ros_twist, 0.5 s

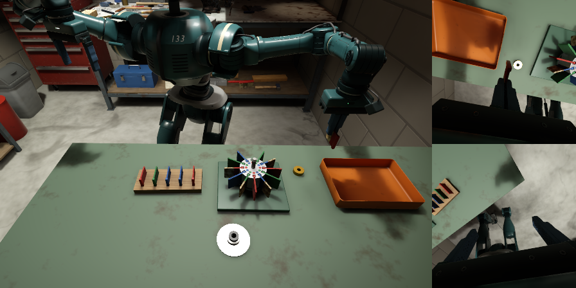R 344 -157 309, 0 0 -100, 0 -100 0, 110. L 199 600 182, 0 -1 -100, 39 -92 1, 3. Base. Camera 801 503 598, -67 -30 -67, -41 91 0

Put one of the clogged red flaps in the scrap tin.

right_twist: {linear: {x: 0.000, y: 0.000, z: 0.000}, angular: {x: 0.00, y: 0.00, z: 0.00}}
right_gripper: {position: 0.110}
left_twist: {linear: {x: -0.085, y: 0.210, z: -0.096}, angular: {x: 0.00, y: 0.00, z: 0.00}}
left_gripper: {position: 0.000}
cmd_vel: {linear: {x: 0.000, y: 0.000}, angular: {z: 0.000}}
